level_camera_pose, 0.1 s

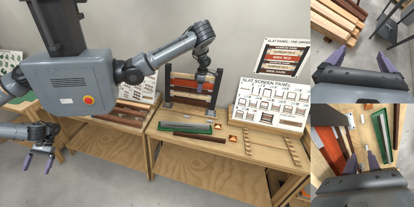R 292 579 959, 0 100 0, -34 0 -94, 34. L -625 709 446, -20 59 -79, -97 -22 8, 94. Base. Camera 840, -2 58 81, 100 4 0
R573645490500600500466500406034 L344677361480559421403478508094 B500500500

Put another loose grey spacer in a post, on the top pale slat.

R578656486500600500466500406034
